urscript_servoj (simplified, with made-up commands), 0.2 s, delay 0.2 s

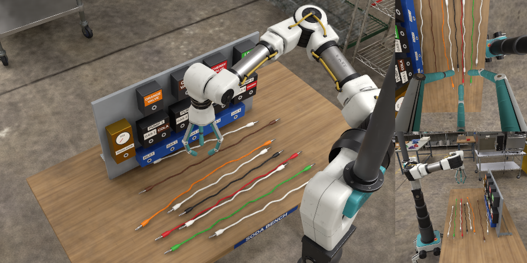R joints 107 27 -100 118 103 -82 -48, 472 -4 338, -1 -1 -100, -73 68 0, 40, tips 0 -26 200, 23 13 200, -23 13 200. Torso joints 469. Base. Camera -214 737 1492, 47 -50 -73, -73 -68 -1
servoj([1.8675, 0.4719, -1.7413, 2.0581, 1.7914, -1.4299, -0.8421])
rq_move(197)
set_thumb([0.000, -0.026, 0.200])
set_index([0.023, 0.013, 0.200])
set_middle([-0.023, 0.013, 0.200])
set_torso([0.469])
set_base([0.000, 0.000, 0.0000])

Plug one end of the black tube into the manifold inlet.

servoj([1.6553, 0.3901, -1.8955, 1.9720, 1.5230, -1.2725, -1.1491])
rq_move(198)
set_index([0.023, 0.013, 0.199])
set_middle([-0.023, 0.013, 0.199])
set_base([0.000, 0.000, 0.0001])
